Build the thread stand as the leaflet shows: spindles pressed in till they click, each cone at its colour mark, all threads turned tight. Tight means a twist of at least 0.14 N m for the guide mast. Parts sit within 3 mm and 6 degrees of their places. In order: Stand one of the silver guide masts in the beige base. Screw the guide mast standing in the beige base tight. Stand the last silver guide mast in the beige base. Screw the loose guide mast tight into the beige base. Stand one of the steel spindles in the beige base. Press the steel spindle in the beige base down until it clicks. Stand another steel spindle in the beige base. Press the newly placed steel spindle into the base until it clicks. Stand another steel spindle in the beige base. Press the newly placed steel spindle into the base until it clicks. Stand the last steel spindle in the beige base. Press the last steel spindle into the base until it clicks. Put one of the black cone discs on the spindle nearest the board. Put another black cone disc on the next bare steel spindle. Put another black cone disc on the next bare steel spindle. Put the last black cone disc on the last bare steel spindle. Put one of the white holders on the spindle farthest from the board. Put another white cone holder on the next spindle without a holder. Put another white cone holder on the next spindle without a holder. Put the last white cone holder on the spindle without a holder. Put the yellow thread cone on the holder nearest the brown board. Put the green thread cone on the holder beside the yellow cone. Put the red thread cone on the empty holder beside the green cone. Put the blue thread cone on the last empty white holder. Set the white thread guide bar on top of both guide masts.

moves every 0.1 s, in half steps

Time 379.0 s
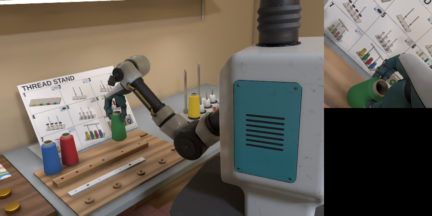C520 R457595505500600500420500560039t515519624i524573625m506573625r490542556l478542551e522595448

R606448573
R606448575
R604446573
R603444576
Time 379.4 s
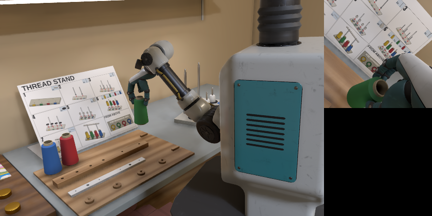C520 R475587519500600500420500560039t515519624i524573625m506573625r490543556l478542551e542591468

R603446576
R603446576
R604444575
R604444573
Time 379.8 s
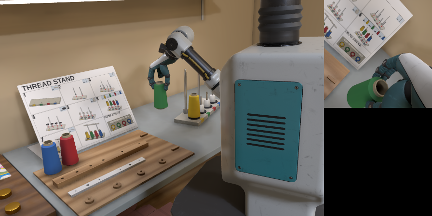C520 R497576536500600500420500560039t515519624i524573625m506573625r490543556l478542551e566577483

R606448575
R607450576
R608456578
R606462579
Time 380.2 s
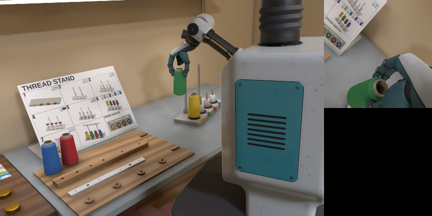C520 R518568552500600500420500560039t515519624i524573625m506573625r490543556l478542551e586559488

R603472582
R595486585
R579508581
R557528574
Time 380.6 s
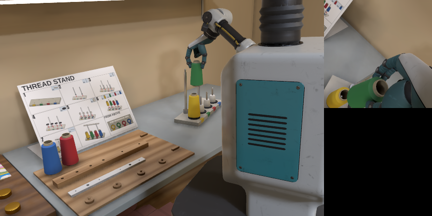C520 R537565569499600500420500560039t515519624i524573625m506573625r490543556l478542551e584553490

R531544557
R512554542
R504552526
R500540511
